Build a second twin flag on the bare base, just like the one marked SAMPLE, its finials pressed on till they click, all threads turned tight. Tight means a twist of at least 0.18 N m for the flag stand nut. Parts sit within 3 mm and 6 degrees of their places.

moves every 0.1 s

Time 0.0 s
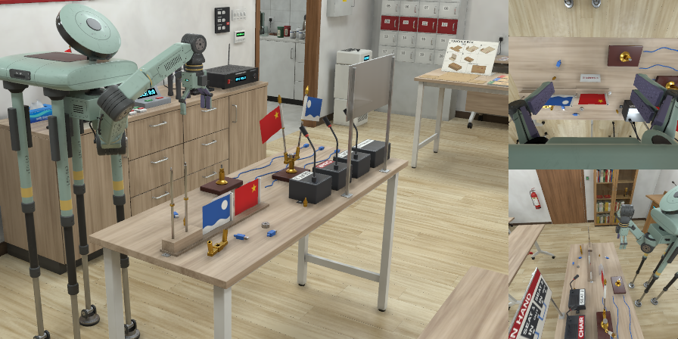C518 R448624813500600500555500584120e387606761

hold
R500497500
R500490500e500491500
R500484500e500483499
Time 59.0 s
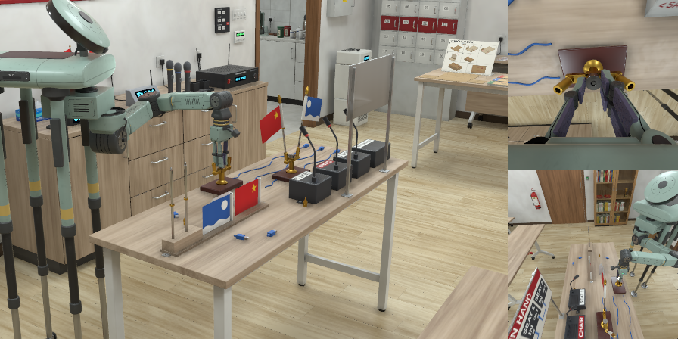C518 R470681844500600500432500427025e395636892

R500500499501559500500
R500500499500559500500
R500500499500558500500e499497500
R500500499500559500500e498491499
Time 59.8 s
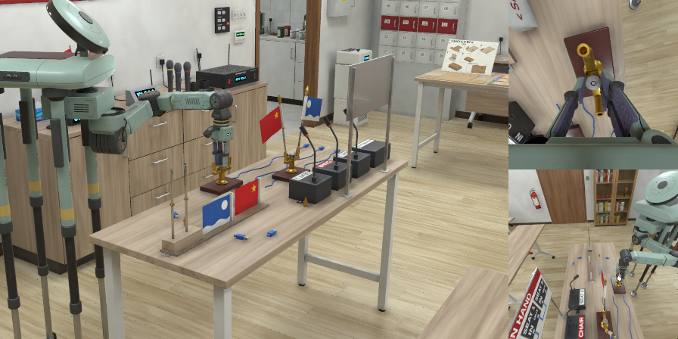C518 R470681844501600500439500580025e394634892

R499500499500558500500
R499500500500557500500
R500500500501546500500
R500500500501523500500
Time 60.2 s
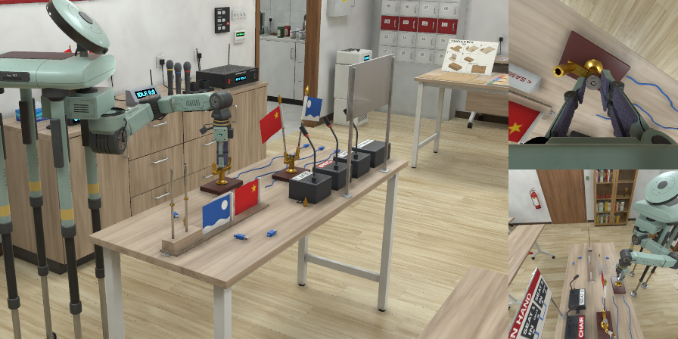C518 R470681844501600500514500599025e395638893

hold
hold
R500500500500500500510
R500500500500500500509
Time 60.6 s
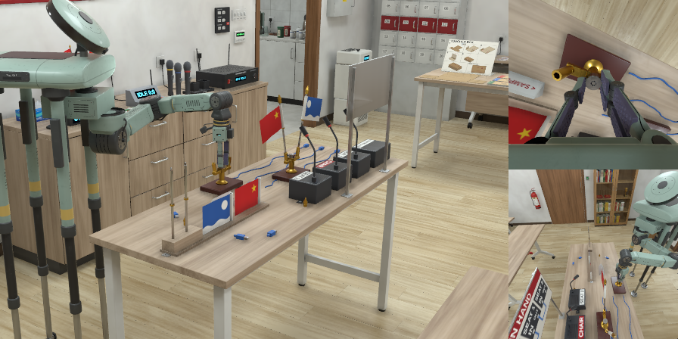C518 R470681844501600500519500598026e396639893

hold
hold
R500500500500496500500
R500500500500476500500
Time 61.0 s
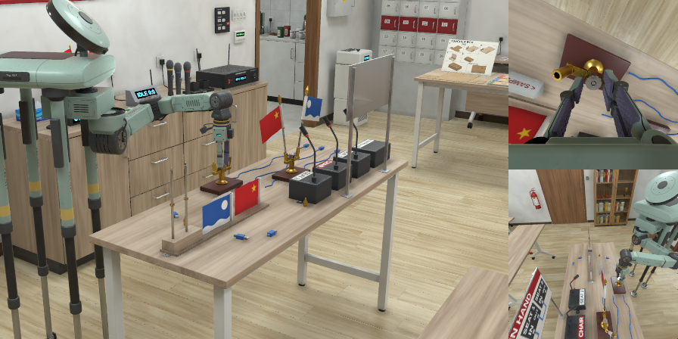C518 R470681844501600500517500599034e396639893

R500500500500454500500
R499500500500444500500
R499500500500442500500
R500500500500441500500
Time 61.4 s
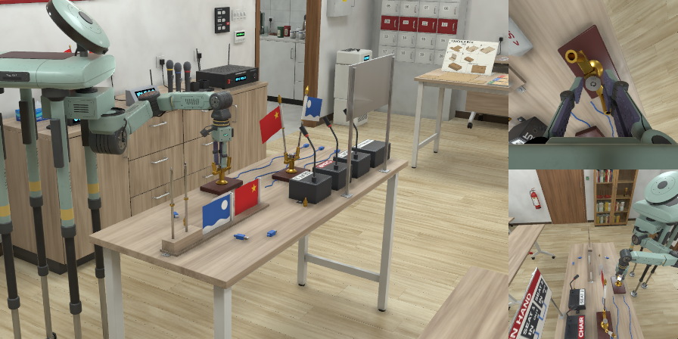C518 R470682844500600501445500583034e394634892

R501500500499442500500
R500500500499443500500e496482497
R500500500500442500500
R500500500500441500500
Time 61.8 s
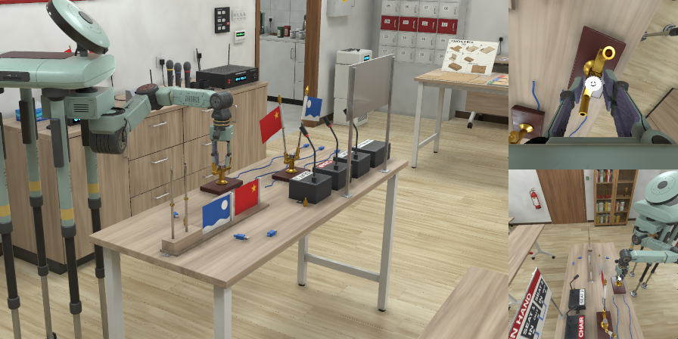C518 R470682844500600500401500512034e393626891

R500500500500441500500
R500500500500442500500
R500499500500441499500e497492498
R500499500500443499500e498501501
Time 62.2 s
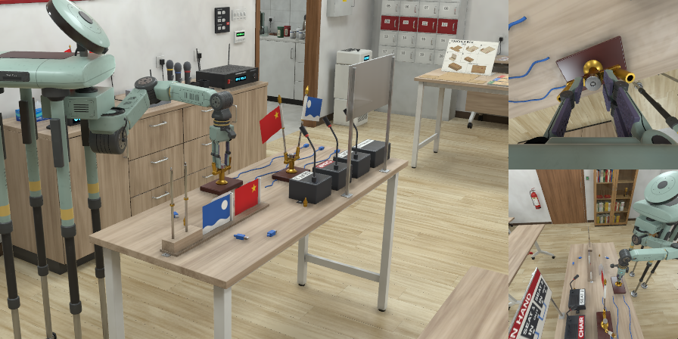C518 R470681844500600500426500432034e392620889

R500500500499442500500e499499500
R500500500499443500500e500502501
R500500500500442500500
R500501500500441500500e500500500
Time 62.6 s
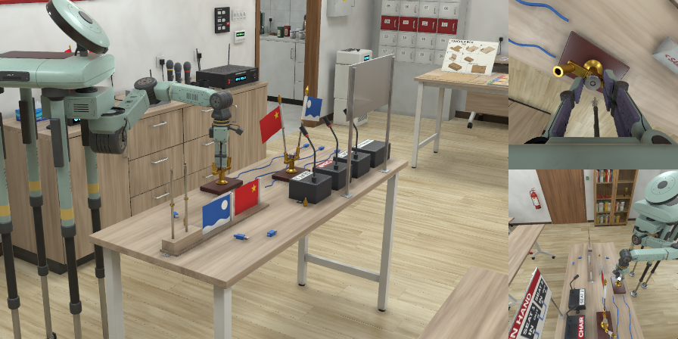C518 R470681844500600500504500400034e392620889

R500500500500443500500e500501500
R500500500500442500500e501502500
R500500500500441500500e501501500
R500500500500441500500e500498499
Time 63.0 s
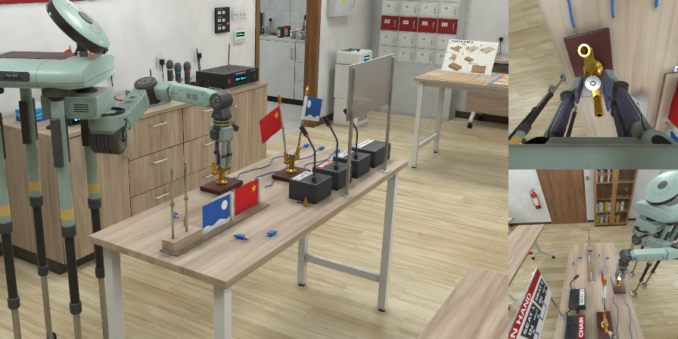C518 R470682844500600500578500438034e392620889

R500500500500441500500e500503501
R500500500500442500500
R500500500500446500500
R500500500500466500500e499491497
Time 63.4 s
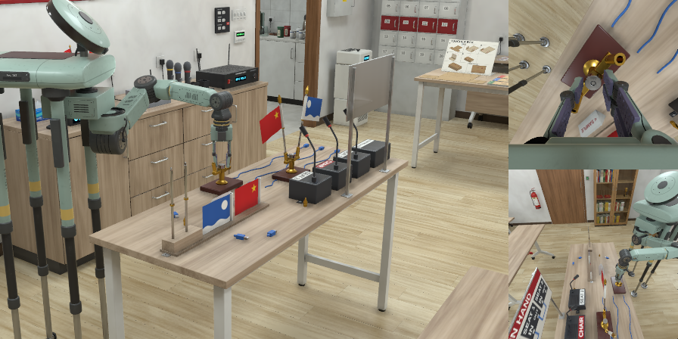C518 R470682844500600501599500517034e391618888

R500499500500487500500
R500500500
hold
R500500500500500500482
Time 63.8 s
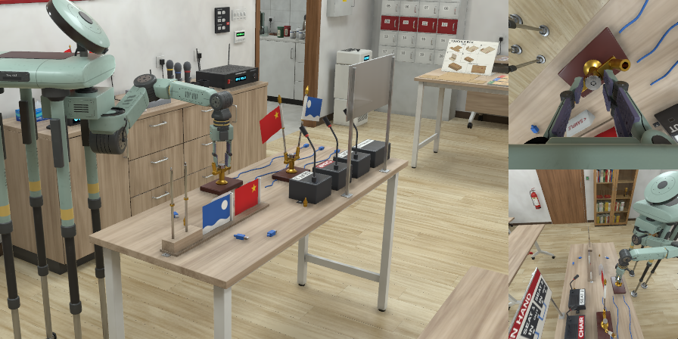C518 R470682844500600501596500528034e391617888

hold
hold
hold
hold
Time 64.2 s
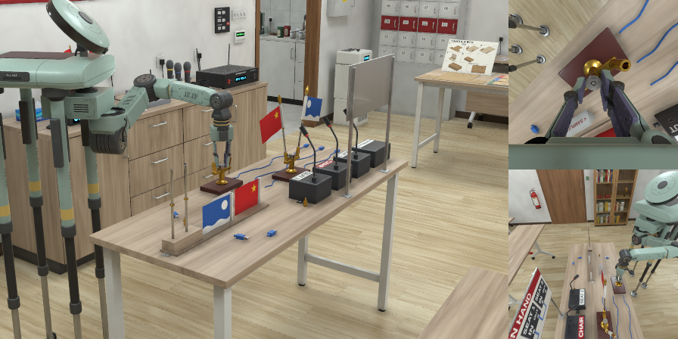C518 R470682844500600500596500528025e391617888

hold
R500500500500504500500
R500500500500524500500
R500500500500546500500
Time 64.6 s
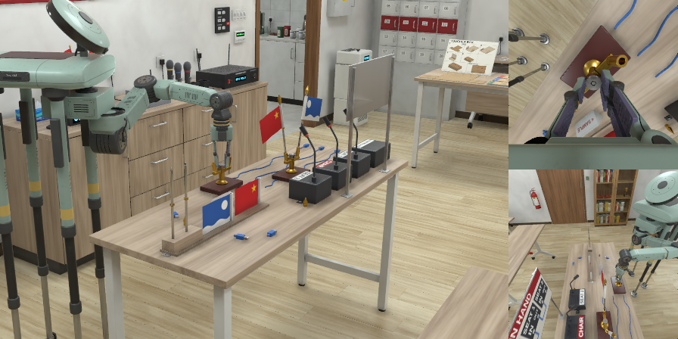C518 R470682844500600501600500504025e391619889

R500501500500556500500
R500501500500558500500
R501501500500558500500
R501501500500558500500e505520504
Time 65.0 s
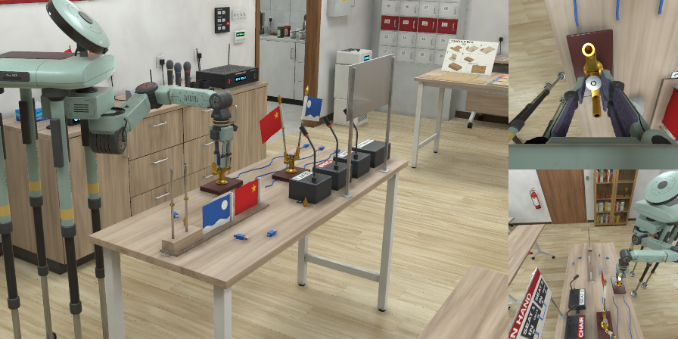C518 R470682844500600500568500427025e393626891

R501502500500559500500
R501502499500557500500
R501502499500559500500
R500503499500558500500
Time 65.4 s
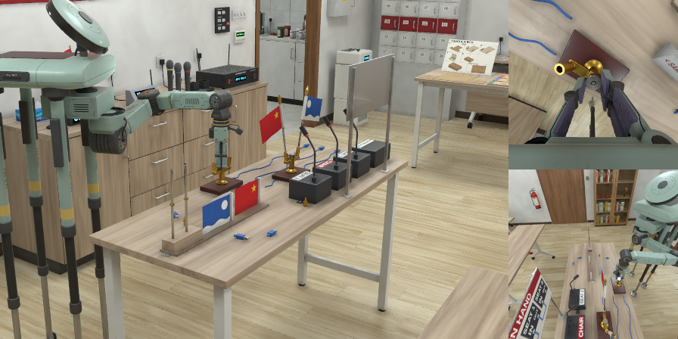C518 R470682844501600500489500401025e394633892

R500503499500558500500
R500503499500559501500e500499500
R500503499500558501500
R500503499500558500500
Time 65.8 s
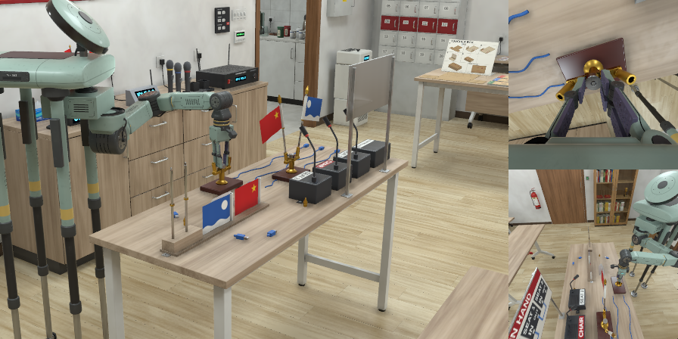C518 R470682844500600500417500444025e395635892

R500503499500558500500e499498500
R500503499500558500500e499494499
R500503499501558500500
R500503499501558500500e501506501
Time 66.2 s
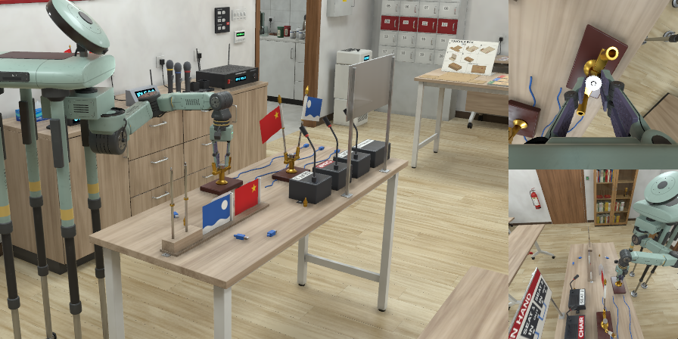C518 R470682844501600500404500527025e395635892

R499503499500558500500e500496499
R499503499500558501500
R499503499500558501500
R499503499500559501500e501502500
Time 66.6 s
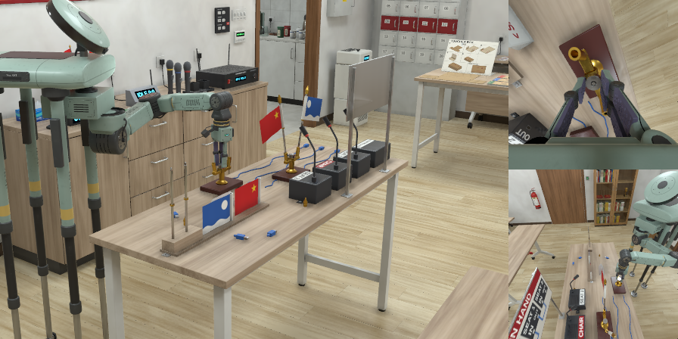C518 R470682844500600500457500590025e395636892

R499503500500558500500e497494500
R500502500500555500500
R500502500500536500500
R500502500500514500500
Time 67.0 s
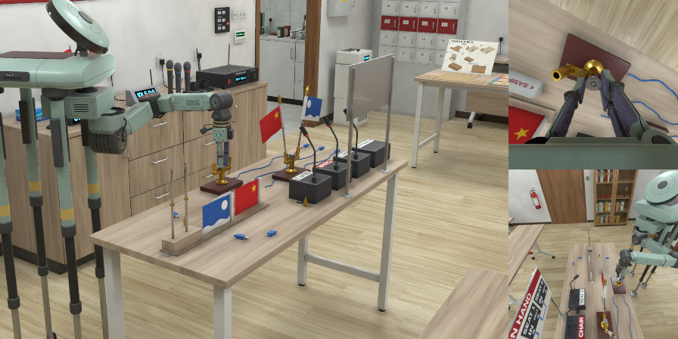C518 R470682844500600500518500598025e395636892

hold
hold
R500501500500500500510
hold
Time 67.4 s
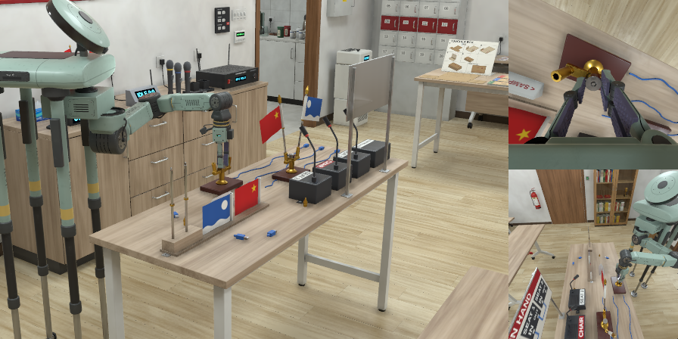C518 R470682844501600500519500598029e395636893

hold
hold
hold
hold
R500494500
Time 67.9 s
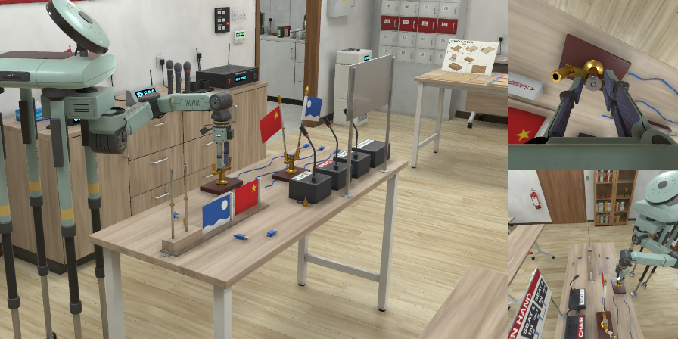C518 R470682844501600500519500598035e395636893

R500487500
R500479499
R500475497
R499474488501499501500
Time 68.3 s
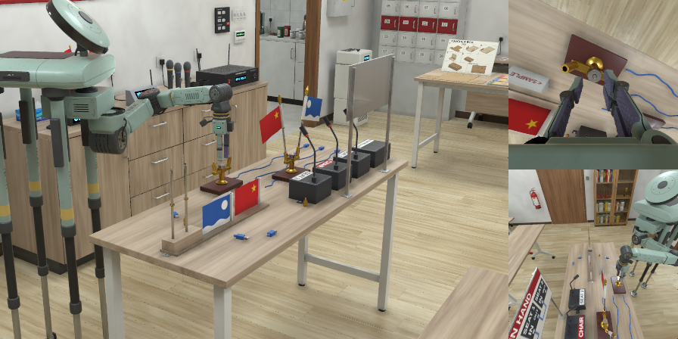C518 R470673843501600500518500598035e395632892

R497477476501496503500
R495477461501489507500
R494477451500483511500e533470476
R493479445500479514500e536470471
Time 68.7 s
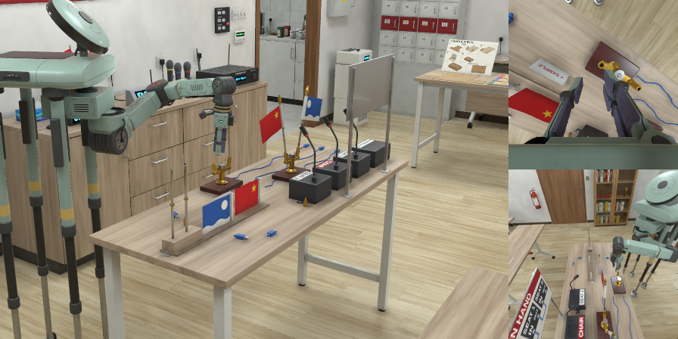C518 R468663825489599500500500600035e405622885

R492482442499476516500e536475469
R491485441497475516500e532483471
R491489440495474516500e527489474
R490494440494474515500e523495479
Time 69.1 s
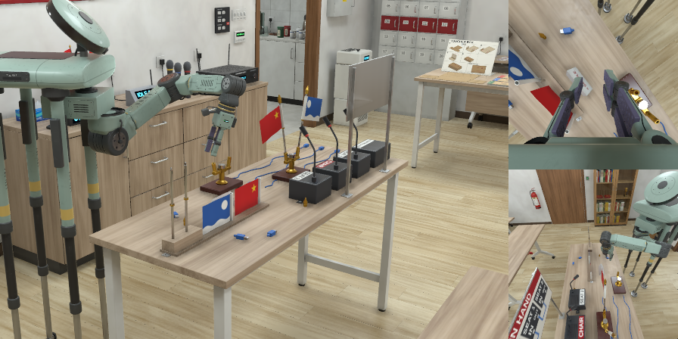C518 R464657800468594488463500593035e419613872

R490499439492474515500e521504485
R490507440490474514500e521522493
R490514440489474513500e517529499
R490518441488474512500e511526502
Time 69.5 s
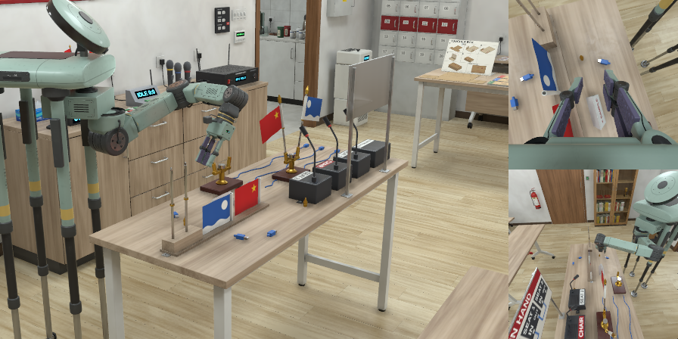C518 R460660774459583462432500573035e428619867

R490519441487474511500e506522504
R491520442485474510500e503522506
R492518442484474508500e501520507
R492516442484474507500e502515503
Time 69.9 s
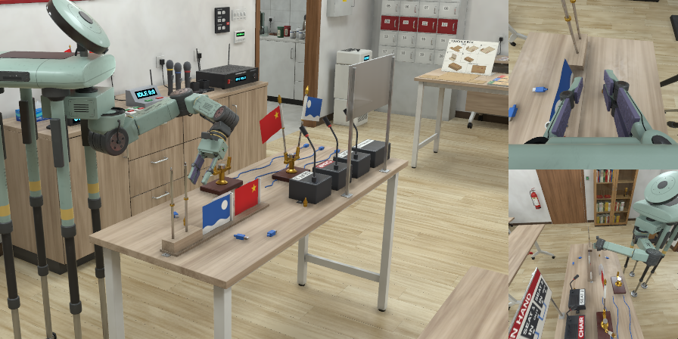C518 R456668748468567433410500543035e431627868

R492514441485475505500e505509498
R494510447488482503500e510501490
R494507454492488501500e514495482
R497505468496493500500e512493483
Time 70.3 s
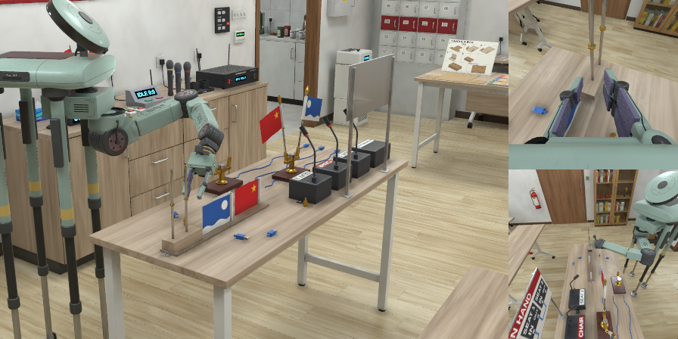C518 R453673727482556419402499521035e436628863

R497503481e508495488
R499502491498499499500e504498493
hold
hold
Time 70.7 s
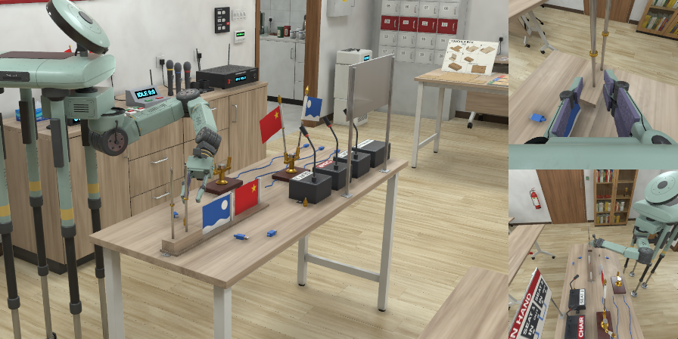C518 R452673723484555418402500519035e438626860

hold
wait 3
R499502496501500500500
R498505490
R497509483501500501500
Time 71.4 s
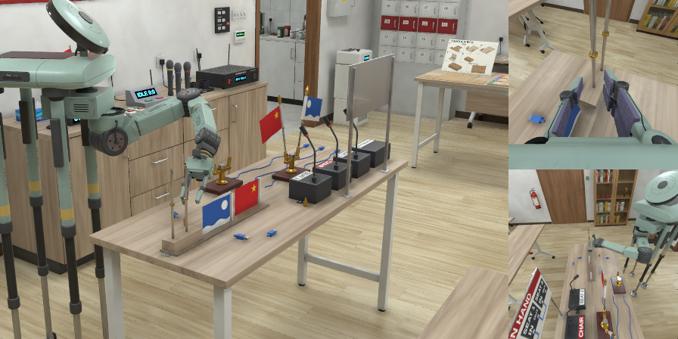C518 R452674721484555418402500519035e439625858

R496513479501500501500
R495515477
R494515477
R496512482
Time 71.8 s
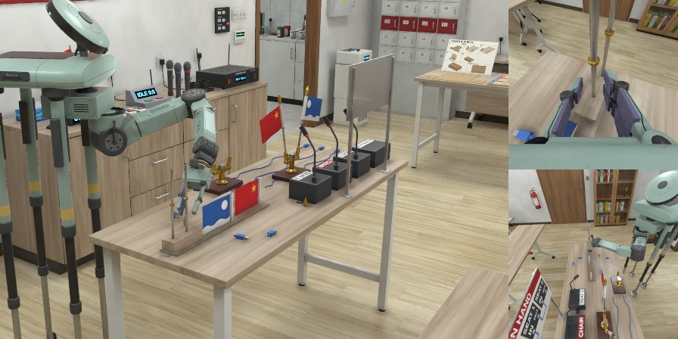C518 R450680712483556419402499520035e445624848

R498508488
R499504495
hold
hold
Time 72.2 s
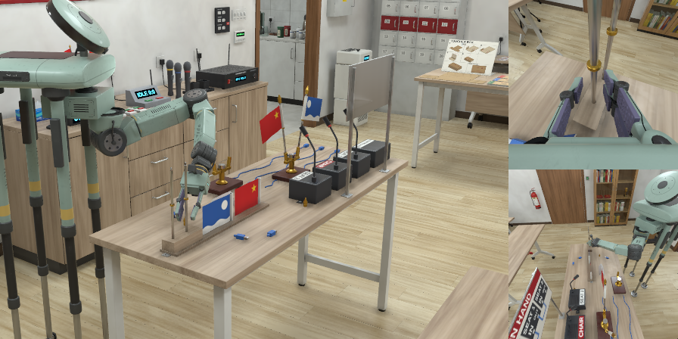C518 R449682709483556419402499519035e446624845

hold
R500500500500500500465
hold
hold
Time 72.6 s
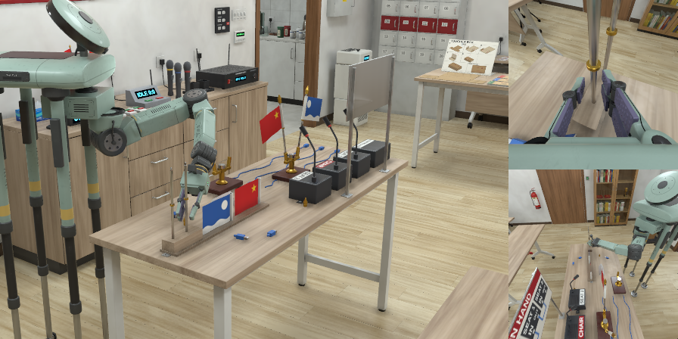C518 R449682709483556419402499519025e446624845

hold
hold
hold
hold
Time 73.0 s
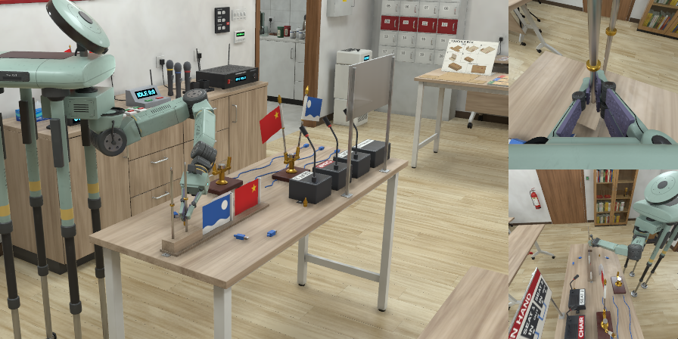C518 R449682709483556419402499520006e446624845

hold
hold
hold
R501494500
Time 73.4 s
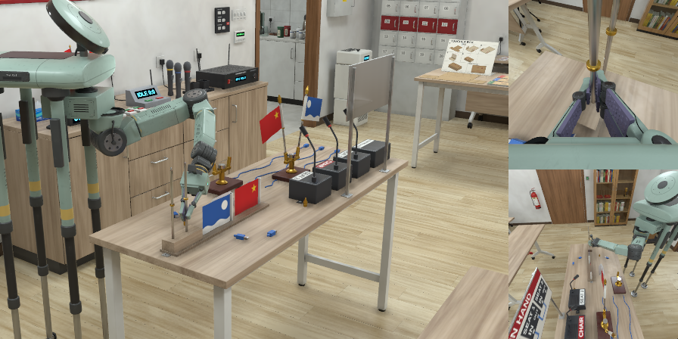C518 R449682709483556419402499520006e446624845

R501487500
R501480500
R500476501
R500478505
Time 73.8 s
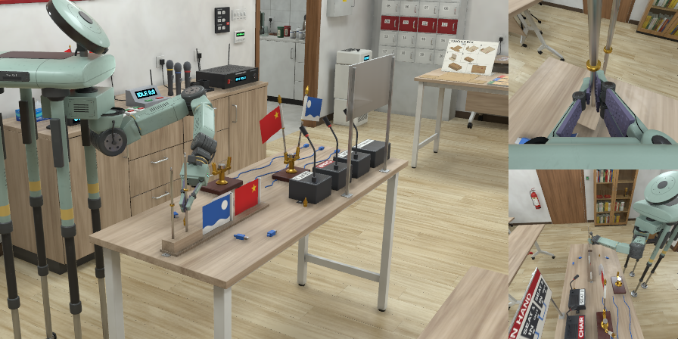C518 R449674709483556419402499519006e445621846

R500481511
R499484525
R499485540
R498487551
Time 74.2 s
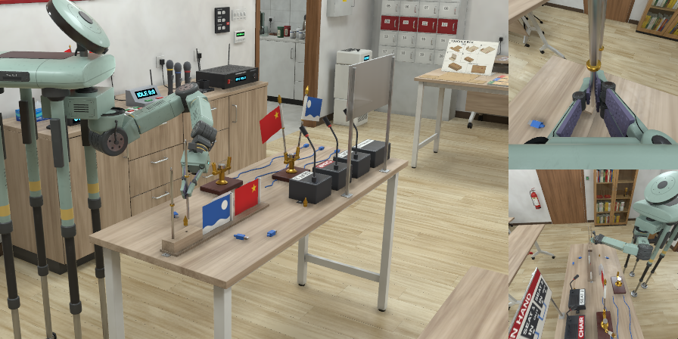C518 R449667722484556419402500519006e438620856

R499488557e464514550
R500488561
R500489562
R502490562500500501500
